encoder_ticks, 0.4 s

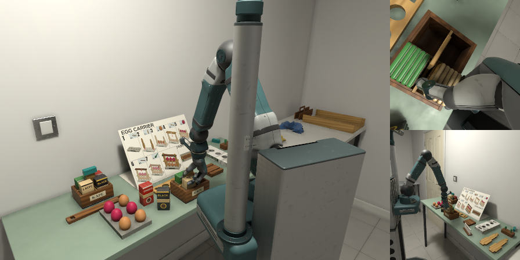R joints -14 25 133 22 94, 407 119 91, -10 59 -80, 14 -79 -60, 0, tips 70 39 112, 20 43 118, 5 40 64. Torso joints 722. Base. Camera -508 452 692, 88 -34 -34, -36 -93 0
1890,2328,3558,2302,3114,0,70,39,112,20,43,118,5,40,64,722,0,0,2048

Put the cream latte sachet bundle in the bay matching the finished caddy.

1889,2329,3557,2303,3116,0,77,33,108,20,44,118,5,40,63,721,0,0,2048
